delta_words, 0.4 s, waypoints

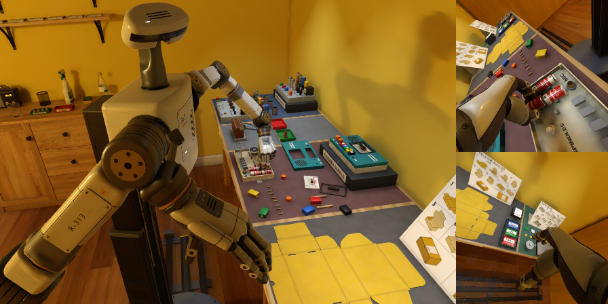R -24 400 378, 0 100 0, 99 0 -15, 96, tips 15 -12 123, 21 106 124, 4 106 125, -13 107 122, -28 104 102. L 133 847 1398, 0 100 0, -14 0 99, 21, tips 15 -29 124, 24 -65 125, 6 -65 125, -11 -43 56, -22 -42 51. Base. Camera 891, -2 48 88, 100 5 0

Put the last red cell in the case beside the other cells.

L down 5 close 15t501490498i499505499m499504498r500500500l501501501 B500500500
